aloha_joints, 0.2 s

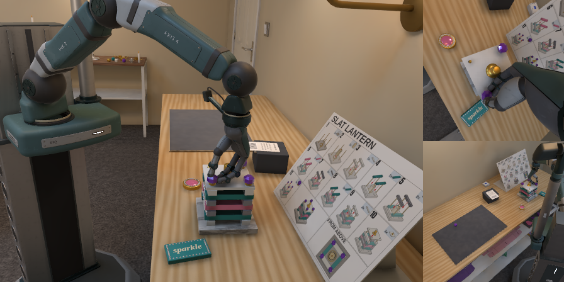R joints -24 43 74 63 -53, 581 208 157, -13 -59 -80, 18 78 -60, 15, tips 15 30 124, 21 63 125, 4 57 126. Torso joints 615. Base. Camera 1082 -293 545, -67 63 -39, 67 74 5
[-0.412, 0.755, 1.288, 1.097, -0.932, 0.15, 0.015, 0.030, 0.124, 0.021, 0.063, 0.125, 0.004, 0.057, 0.126, 0.615, 0.000, 0.000, 0.000]

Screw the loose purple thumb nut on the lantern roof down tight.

[-0.398, 0.763, 1.280, 1.097, -0.745, 0.00, 0.016, 0.036, 0.123, 0.021, 0.058, 0.124, 0.004, 0.057, 0.125, 0.615, 0.000, 0.000, 0.000]
